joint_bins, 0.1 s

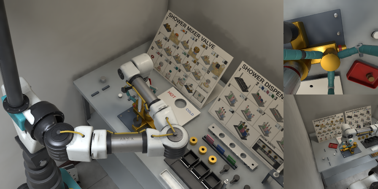R joints 96 45 -89 126 91 -91 35, 499 -120 44, 0 -1 -100, 69 72 0, 32, tips 0 -24 166, 20 11 166, -18 12 166. Torso joints 287. Camera -202 -833 1417, 43 44 -79, 75 -66 4

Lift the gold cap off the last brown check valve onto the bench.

129 128 129 128 129 127 128 26 128 128 128 128 128 128 128 128 128 128
